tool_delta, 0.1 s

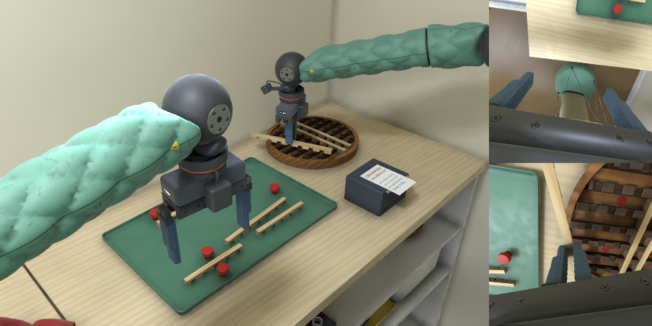R 106 682 1185, 0 100 0, 45 0 89, 11. L -69 472 538, 0 100 0, 81 0 59, 110. Camera 769, -2 54 84, 100 4 0

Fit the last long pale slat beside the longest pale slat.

R495564502500500527489 L500500500500500500500
